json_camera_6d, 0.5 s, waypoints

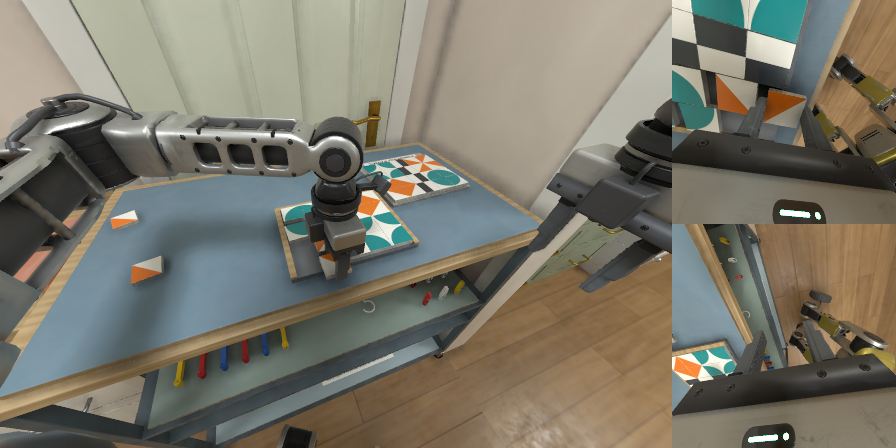R 278 44 270, 0 74 67, 33 63 -70, 52. L -1 67 406, -1 74 67, 34 63 -70, 47. Base. Head 10 42. Camera 367, 0 -74 -67
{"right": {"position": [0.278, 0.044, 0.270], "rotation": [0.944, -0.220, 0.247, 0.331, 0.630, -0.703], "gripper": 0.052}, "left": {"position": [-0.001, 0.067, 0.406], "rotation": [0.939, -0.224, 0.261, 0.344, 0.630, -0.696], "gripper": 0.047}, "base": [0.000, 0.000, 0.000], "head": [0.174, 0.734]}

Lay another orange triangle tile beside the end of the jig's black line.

{"right": {"position": [0.278, 0.044, 0.270], "rotation": [0.944, -0.220, 0.247, 0.331, 0.630, -0.702], "gripper": 0.052}, "left": {"position": [-0.001, 0.061, 0.419], "rotation": [0.940, -0.223, 0.257, 0.340, 0.634, -0.695], "gripper": 0.062}, "base": [0.000, 0.000, 0.000], "head": [0.174, 0.734]}
